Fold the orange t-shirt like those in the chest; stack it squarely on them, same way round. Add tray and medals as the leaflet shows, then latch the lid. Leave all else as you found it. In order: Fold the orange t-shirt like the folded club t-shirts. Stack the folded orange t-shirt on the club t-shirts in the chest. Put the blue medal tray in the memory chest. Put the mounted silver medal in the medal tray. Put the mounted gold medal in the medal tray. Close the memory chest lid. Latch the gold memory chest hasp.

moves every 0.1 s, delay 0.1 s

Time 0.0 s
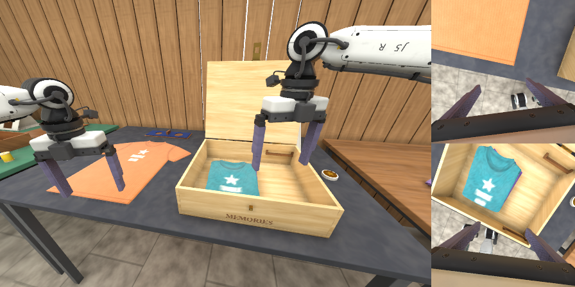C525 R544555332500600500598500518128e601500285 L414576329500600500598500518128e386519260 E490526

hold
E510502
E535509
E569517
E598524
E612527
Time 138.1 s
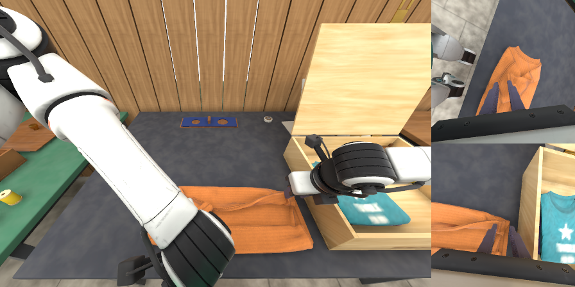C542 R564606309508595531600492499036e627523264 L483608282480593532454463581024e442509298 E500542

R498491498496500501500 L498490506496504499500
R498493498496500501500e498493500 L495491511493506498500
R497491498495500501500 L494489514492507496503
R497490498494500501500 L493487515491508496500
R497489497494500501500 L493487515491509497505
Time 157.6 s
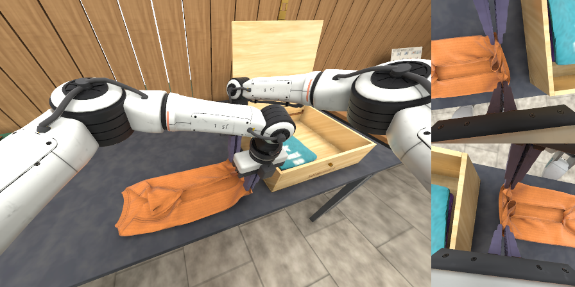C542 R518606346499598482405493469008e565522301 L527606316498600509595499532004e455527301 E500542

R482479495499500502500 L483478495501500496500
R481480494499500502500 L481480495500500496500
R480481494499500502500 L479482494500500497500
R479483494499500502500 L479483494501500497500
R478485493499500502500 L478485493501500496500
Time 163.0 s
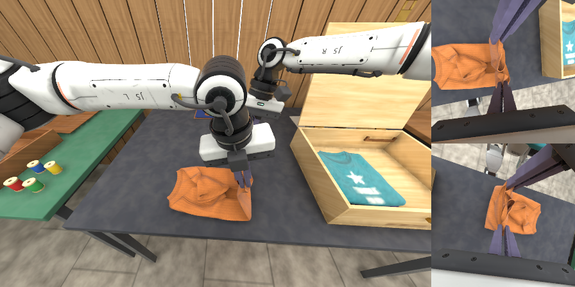C542 R522582335479596484402479500008e587507292 L521582304526596508597474497004e428521301 E500542

R519500496500505500500 L514500496500504499500 B500500522
R519500496500505500500 L514500496500505500500 B500500521
R519500496500504500500 L514500496500505500500 B500500520
R518500495500504499500 L513500496500504500500 B500500520
R516500495500504499500 L512500496500504500500 B500500519
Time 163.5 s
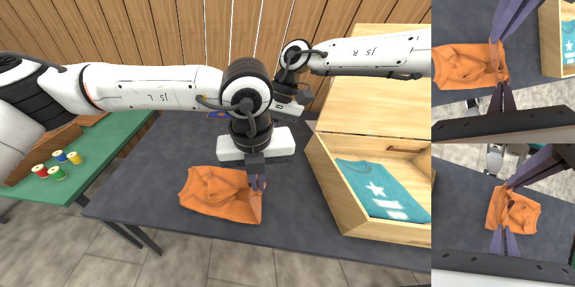C542 R533583332477596485403478508008e597507287 L529583301526596505596474489004e436522301 E500542

R515500495500503500500 L511500496500504499500 B500500517
R516500495500503500500 L511500495500503499500 B500500516
R515500496500504500500 L511500496500503500500 B500500515
R513500496500503500500 L510499496500503500500 B500500514
R512500496499503500500 L509499496500503500500 B500500513
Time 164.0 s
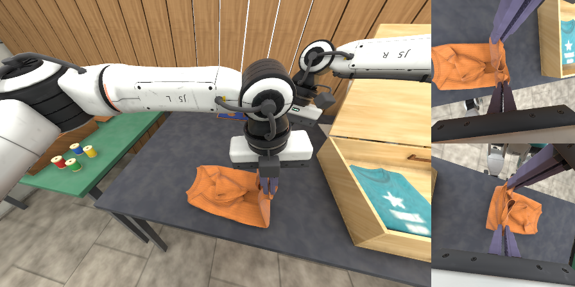C542 R541583330477596487403479515008e605507282 L535583299527596504595474482004e442522302 E500542

R511500495499503500500 L509500497500503500500 B500500512
R510500496500502500500 L508500497500503499500 B500500510
R509500496500502500500 L507500496500502499500 B500500509
R508500497500502500500 L506500497500502500500 B500500507
R508500497500502500500 L505500498500502500500 B500500506
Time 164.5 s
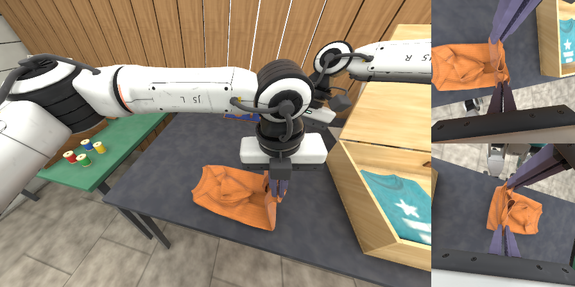C542 R547583327476596488404479520008e610507278 L540583297527596502594474477004e447522301 E500542

R507500497 L504500498 B500500504
R504500498500501500500 L504500498500501500500 B500500503
R503500499 L503500499500501500500
R503500499500501500500 L502500499
R503500499 L502500499500501500500
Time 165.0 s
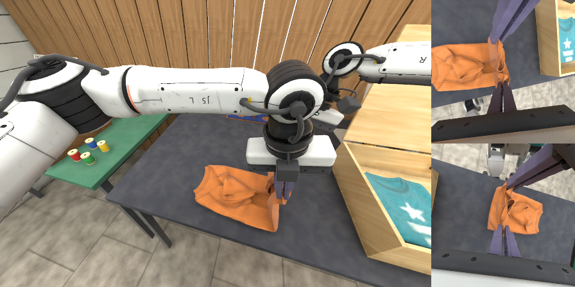C542 R550583326475596488405478522008e613508275 L542583296527596501593474475004e449522301 E500542

hold
hold
hold
R495500502500500499500 L495500501500500499500
R489501504 L489501503
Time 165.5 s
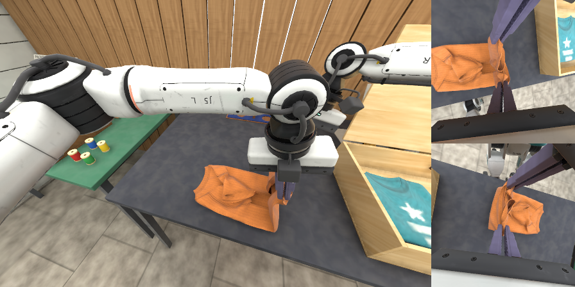C542 R551583326475596489405479523008e613508275 L543583296527596501593474474004e450523301 E500542

R482502506499500498500 L482502506499500497500
R478502507499500496500 L478502506498500497500
R476503508499500496500 L476503506498500497500
R477504508500500497500 L476504506499500497500
R478505508500501497500 L476505507499501497500
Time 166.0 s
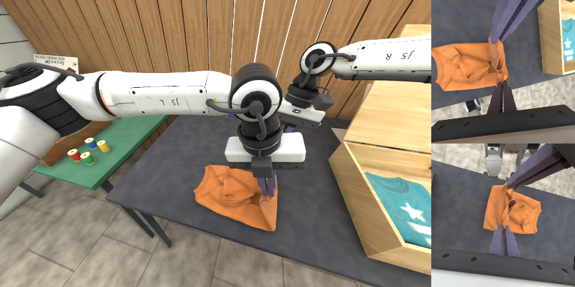C542 R541584329481597487404484523008e603506282 L533584299531595500592470474004e437526302 E500542

R477506508499501496500 L476506507499501497500
R476506508499500496500 L477507507499500497500
R477507508500500497500 L477507507499500497500
R478507507500500497500 L477507506499500497500
R478508507499500497500 L477508507499500497500
